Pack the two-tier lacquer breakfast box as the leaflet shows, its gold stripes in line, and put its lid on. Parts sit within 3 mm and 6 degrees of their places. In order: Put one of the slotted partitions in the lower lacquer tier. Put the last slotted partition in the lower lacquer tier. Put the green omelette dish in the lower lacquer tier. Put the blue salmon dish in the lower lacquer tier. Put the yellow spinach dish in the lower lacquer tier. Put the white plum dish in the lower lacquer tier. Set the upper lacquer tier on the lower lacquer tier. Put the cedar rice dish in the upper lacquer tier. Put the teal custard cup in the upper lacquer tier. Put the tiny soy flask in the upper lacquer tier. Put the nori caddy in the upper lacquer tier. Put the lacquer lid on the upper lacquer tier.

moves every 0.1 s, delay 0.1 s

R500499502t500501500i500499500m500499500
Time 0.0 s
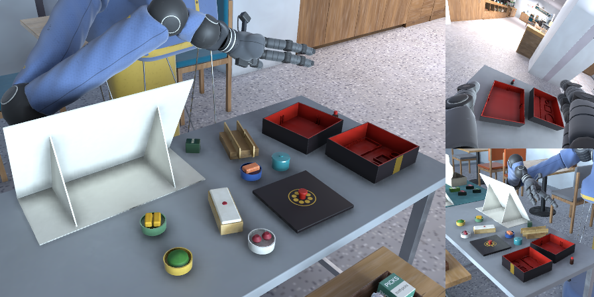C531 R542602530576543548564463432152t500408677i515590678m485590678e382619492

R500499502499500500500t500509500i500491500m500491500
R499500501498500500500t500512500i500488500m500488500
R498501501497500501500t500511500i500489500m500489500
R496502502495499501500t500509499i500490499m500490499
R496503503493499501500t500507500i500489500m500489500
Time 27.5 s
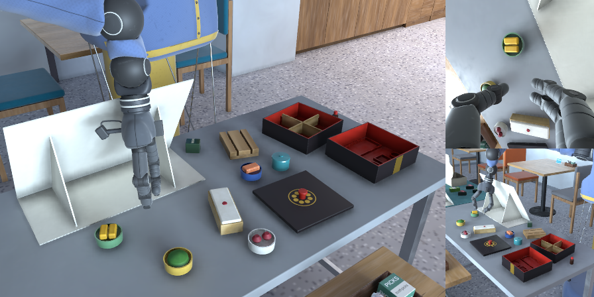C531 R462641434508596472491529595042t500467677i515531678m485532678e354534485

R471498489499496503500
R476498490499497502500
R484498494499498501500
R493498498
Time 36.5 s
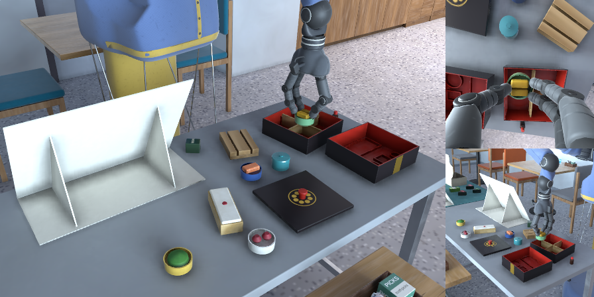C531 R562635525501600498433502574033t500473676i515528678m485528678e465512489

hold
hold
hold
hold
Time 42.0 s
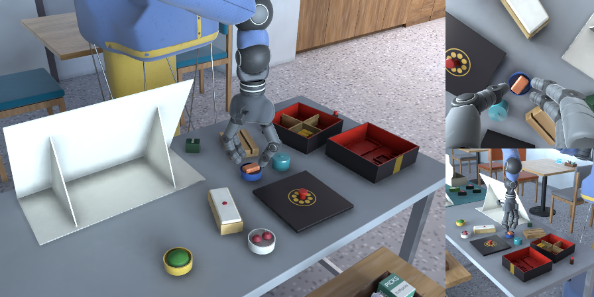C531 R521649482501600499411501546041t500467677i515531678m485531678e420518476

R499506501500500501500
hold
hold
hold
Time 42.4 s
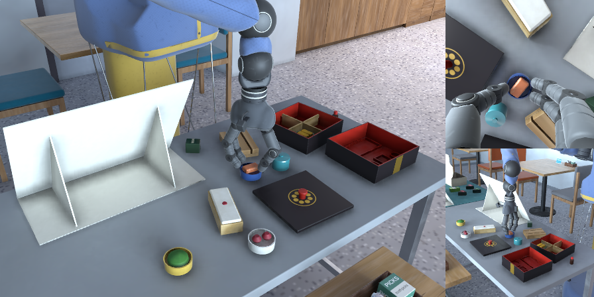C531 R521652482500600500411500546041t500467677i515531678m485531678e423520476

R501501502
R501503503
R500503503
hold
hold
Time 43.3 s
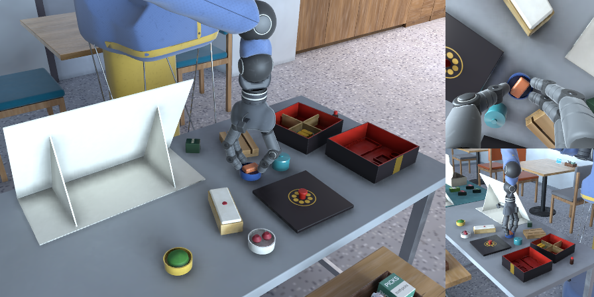C531 R521653483500600500411500546037t500469677i515530679m485529678e423521476

Rt500506500m500499500
Rt500501500i500498500
Rt500504499i500494499m500496499
Rt500507497i500491498m500492497
Rt500509497i500490498m500491497
hold
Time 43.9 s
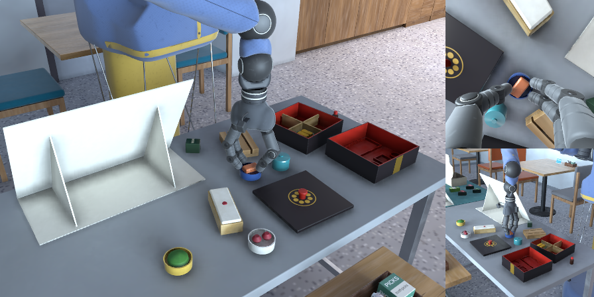C531 R521653483500600500411500546032t500474676i515528678m485528678e423521476

Rt500509497
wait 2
R501494501
R502486502
R507477508t500506498i500494498m500494498
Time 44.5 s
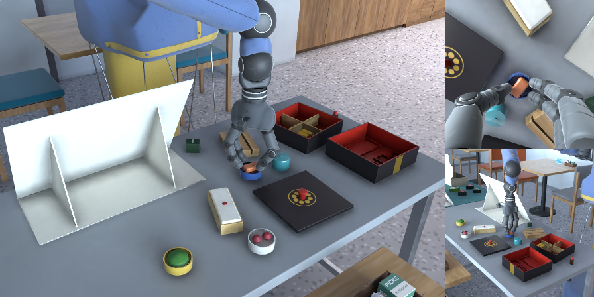C531 R522652483500600500411500546032t500474676i515528678m485528678e423521476

R514472516500499500500
R525473526500497501500t500507498i500493498m500493498e525484507
R533477533500495501500t500509497e537486509
R538481537500495501500t500510497i500492498m500492498e542489510
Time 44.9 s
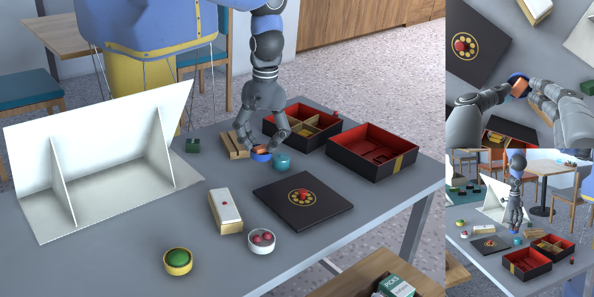C531 R528643489500600500410500544032t500473676i515527678m485527678e428515478

R538485538501495501500e543493511
R538491539501495501500e545496513
R538495539500495501500e546499514
R539497540500495501500e547502515
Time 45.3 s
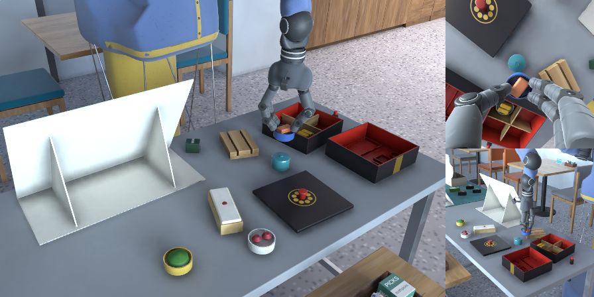C531 R547637508498600500407498536032t500473676i515527678m485527678e448510483

R539499540501495501500e547503517
R540500541501495500500e547502520
R539500540500495500500e545504521
R538499539500495501500e544506522
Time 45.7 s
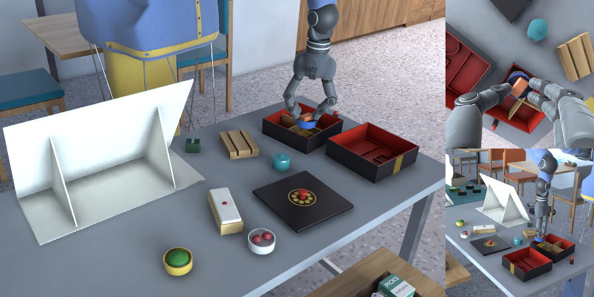C531 R565637525496600501404496529032t500473676i515527678m485527678e469510491

R535499536501496500500e540505522
R527499527500497500500e529504517
R516499517500498500500e517504510
R506499508
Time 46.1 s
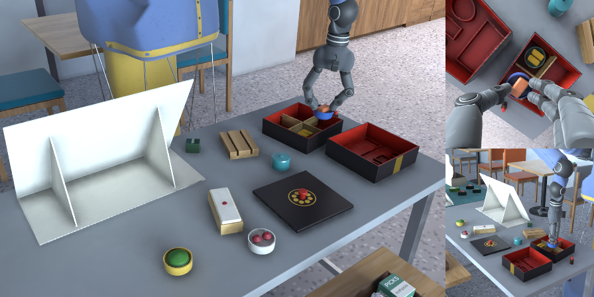C531 R578637539494600501403494523032t500473676i515527678m485527678e487511501

hold
R500499501
hold
hold
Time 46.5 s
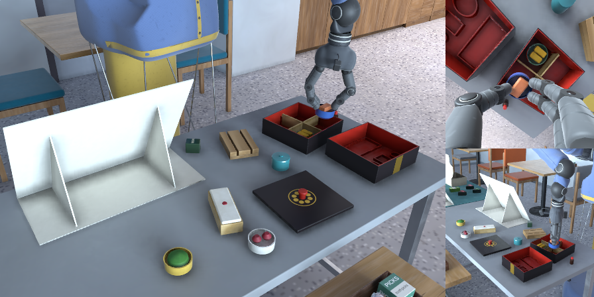C531 R579637540495600501403495523032t500473676i515527678m485527678e488511502

hold
R499505502
R499512502500501500500
R499519503
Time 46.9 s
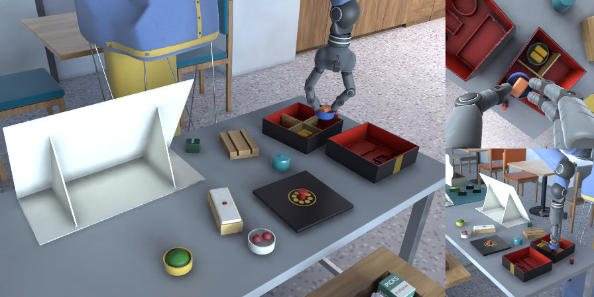C531 R579639540495600501403495523032t500473676i515527678m485527678e489512502

R499522502500501500500
R500520502
R500516502
R500510502
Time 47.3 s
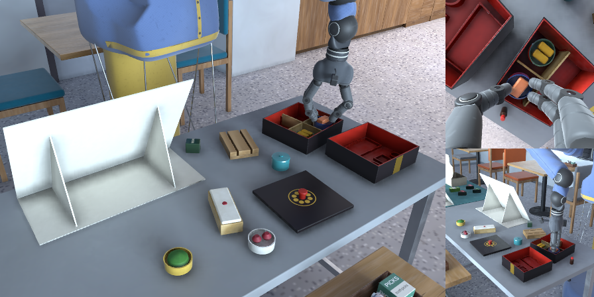C531 R579648541494600501403494524032t500473676i515527678m485527678e490518501

R499506501
hold
R500499501
Rt500507498i500495499m500495499
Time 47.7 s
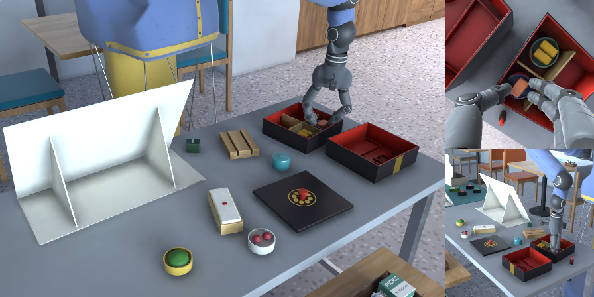C531 R579651540495600501403495524032t500473676i515527678m485527678e491521501

Rt500501500i500499500m500499500
Rt500497500i500502500m500502500
Rt500496500
Rt500496500i500502500
Rt500496500m500502500
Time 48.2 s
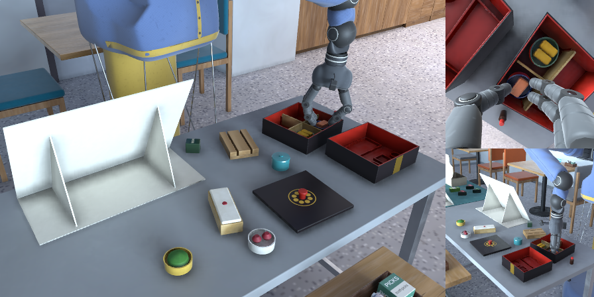C531 R579651541495600501403495524033t500472676i515529678m485528678e491521501

Rt500495501
hold
Rm500503500
Rt500494501m500504501
hold
R500492501
R500483501t500491501i500502500m500507501
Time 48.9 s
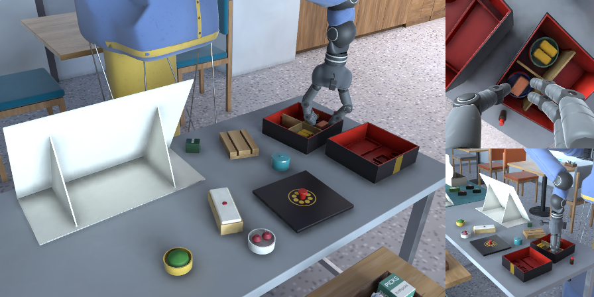C531 R579651541495600501403495524035t500470676i515529678m485528677e491521501

R496475497499500499500t500492501m500504500e492484499
R490472491498500498500t500498501i500502500m500501500e484480495
R478479479497499497500t500502500
R467492468495498495500t500504500
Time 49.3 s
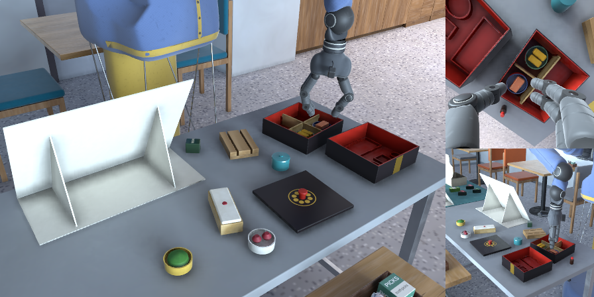C531 R576641537497600499403498524046t500463677i515531678m485533678e486514500

R461499463494498494500
R461500463494498495500e454495479
R462499463493498495500e453495481
R462499464493498495500e449498480
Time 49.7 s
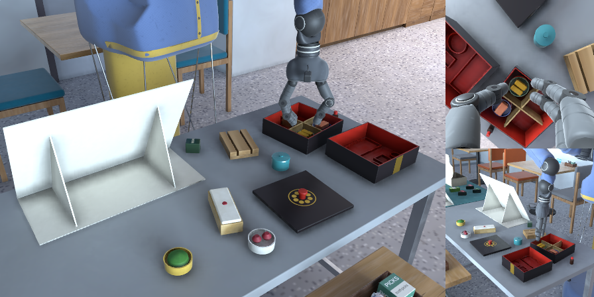C531 R559640520506599490402508520043t500466677i515531678m485532678e466510490

R461499463494498495500e448500482
R463499463494498495500e448502484
R462500461493498495500e447504486
R463500461494498496500e447506488
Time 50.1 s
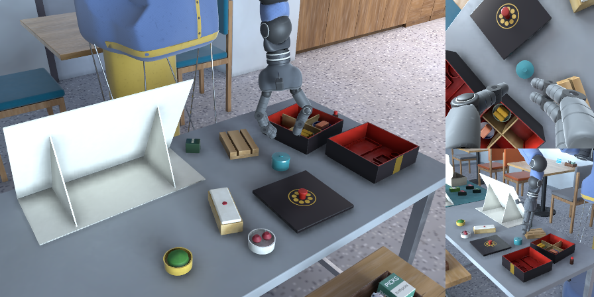C531 R542640502515597481403518516043t500466677i515531678m485532678e443509482

R465499462495498497500e447507490
R466499460494499497500
R467499459494499498500e444523490
R468499459495498499500e446527492
